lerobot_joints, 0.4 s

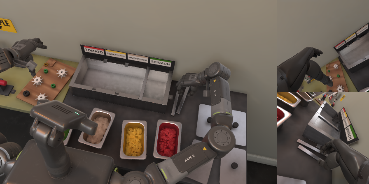R joints 98 51 -85 58 -57 82 104, 587 -344 50, 0 0 -100, 16 99 0, 22, tips 15 28 124, 23 65 125, 7 65 125, -10 41 66, -21 39 60. L joints 132 65 -73 126 83 -93 59, 433 247 313, 26 0 -97, -97 0 -26, 96, tips 15 12 123, 21 -106 124, 4 -106 125, -13 -107 122, -28 -104 102. Torso joints 174. Base. Camera -112 -269 1077, 53 12 -84, 22 -97 1
{"right_j1.pos": 98.0, "right_j2.pos": 51.1, "right_j3.pos": -85.1, "right_j4.pos": 58.0, "right_j5.pos": -56.9, "right_j6.pos": 82.2, "right_j7.pos": 103.9, "right_grip.pos": 23, "right_thumb_x.pos": 14.9, "right_thumb_y.pos": 28.3, "right_thumb_z.pos": 124.5, "right_index_x.pos": 23.4, "right_index_y.pos": 65.5, "right_index_z.pos": 125.2, "right_middle_x.pos": 6.6, "right_middle_y.pos": 65.5, "right_middle_z.pos": 124.9, "right_ring_x.pos": -9.7, "right_ring_y.pos": 40.7, "right_ring_z.pos": 66.2, "right_little_x.pos": -21.4, "right_little_y.pos": 38.7, "right_little_z.pos": 59.9, "left_j1.pos": 132.3, "left_j2.pos": 65.4, "left_j3.pos": -73.3, "left_j4.pos": 126.1, "left_j5.pos": 82.7, "left_j6.pos": -93.5, "left_j7.pos": 59.3, "left_grip.pos": 100, "left_thumb_x.pos": 15.1, "left_thumb_y.pos": 12.0, "left_thumb_z.pos": 123.1, "left_index_x.pos": 21.1, "left_index_y.pos": -105.7, "left_index_z.pos": 124.2, "left_middle_x.pos": 4.0, "left_middle_y.pos": -106.2, "left_middle_z.pos": 125.3, "left_ring_x.pos": -12.5, "left_ring_y.pos": -106.9, "left_ring_z.pos": 121.5, "left_little_x.pos": -28.1, "left_little_y.pos": -104.4, "left_little_z.pos": 102.2, "t1.pos": 173.7, "forward.pos": 0.0, "left.pos": 0.0, "turn_left.pos": 0.0}

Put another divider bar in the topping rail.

{"right_j1.pos": 97.8, "right_j2.pos": 51.4, "right_j3.pos": -85.3, "right_j4.pos": 58.6, "right_j5.pos": -57.5, "right_j6.pos": 81.3, "right_j7.pos": 104.1, "right_grip.pos": 23, "right_thumb_x.pos": 15.0, "right_thumb_y.pos": 28.1, "right_thumb_z.pos": 124.5, "right_index_x.pos": 23.4, "right_index_y.pos": 65.4, "right_index_z.pos": 125.5, "right_middle_x.pos": 6.6, "right_middle_y.pos": 64.7, "right_middle_z.pos": 125.0, "right_ring_x.pos": -9.7, "right_ring_y.pos": 40.8, "right_ring_z.pos": 65.6, "right_little_x.pos": -21.2, "right_little_y.pos": 38.7, "right_little_z.pos": 60.0, "left_j1.pos": 132.3, "left_j2.pos": 65.4, "left_j3.pos": -73.4, "left_j4.pos": 126.2, "left_j5.pos": 82.7, "left_j6.pos": -93.5, "left_j7.pos": 59.4, "left_grip.pos": 100, "left_thumb_x.pos": 15.1, "left_thumb_y.pos": 12.0, "left_thumb_z.pos": 123.1, "left_index_x.pos": 21.1, "left_index_y.pos": -105.7, "left_index_z.pos": 124.2, "left_middle_x.pos": 4.0, "left_middle_y.pos": -106.2, "left_middle_z.pos": 125.3, "left_ring_x.pos": -12.5, "left_ring_y.pos": -106.9, "left_ring_z.pos": 121.5, "left_little_x.pos": -28.1, "left_little_y.pos": -104.4, "left_little_z.pos": 102.2, "t1.pos": 173.7, "forward.pos": 0.0, "left.pos": 0.0, "turn_left.pos": 0.0}
